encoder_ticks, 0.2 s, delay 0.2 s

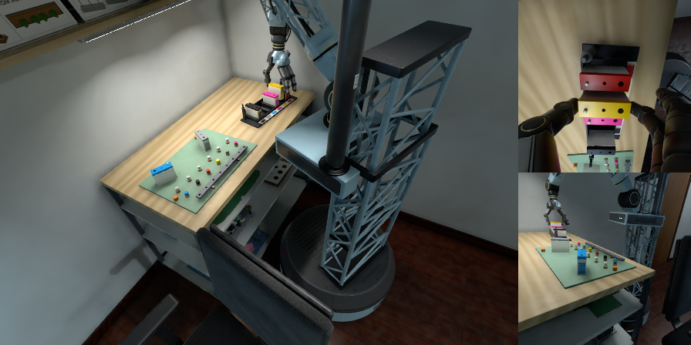R joints -13 42 -42 110 45 54 113, 631 -157 926, -5 18 -98, -98 -20 1, 78, tips 0 -52 176, 30 95 176, 0 49 178, -30 95 176. Torso joints 516. Base. Camera -406 684 1606, 60 -38 -70, -61 -79 -9
1905,2523,1569,3301,2559,2664,3329,78,0,-52,176,30,95,176,0,49,178,-30,95,176,516,0,0,2048

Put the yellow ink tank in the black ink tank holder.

1913,2530,1574,3299,2565,2659,3322,63,0,-23,171,30,96,176,0,5,166,-30,96,175,516,0,0,2048
